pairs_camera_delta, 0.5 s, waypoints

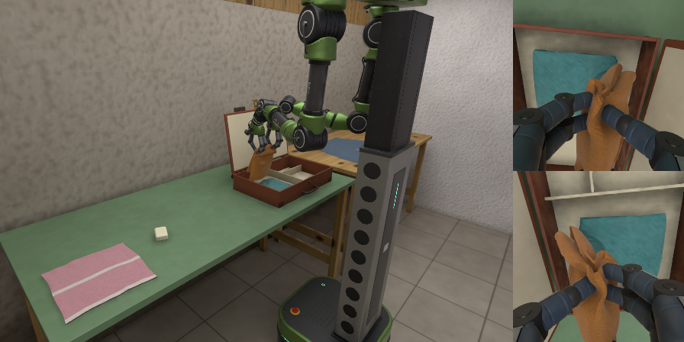R 84 -130 1616, -7 95 29, 74 25 -63, 4, tips 0 -10 142, 12 11 145, -12 10 144. L 4 -102 1537, 4 91 40, -74 -25 63, 5, tips 0 10 143, 12 -12 145, -12 -12 145. Base. Camera 665, 2 -94 -35

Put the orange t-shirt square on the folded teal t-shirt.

R: position x=-2 y=+40 z=+14 rotation rx=+0.1 ry=-0.1 rz=+0.1 grip=-4 thumb thumb_x=+0 thumb_y=+22 thumb_z=-13 index index_x=+0 index_y=-20 index_z=-10 middle middle_x=+0 middle_y=-18 middle_z=-9 | L: position x=-2 y=+41 z=+15 rotation rx=+0.1 ry=-0.1 rz=+0.1 grip=-5 thumb thumb_x=+0 thumb_y=-24 thumb_z=-14 index index_x=+0 index_y=+21 index_z=-10 middle middle_x=+0 middle_y=+19 middle_z=-9 | base forward=+0 left=+0 turn_left=+0.0
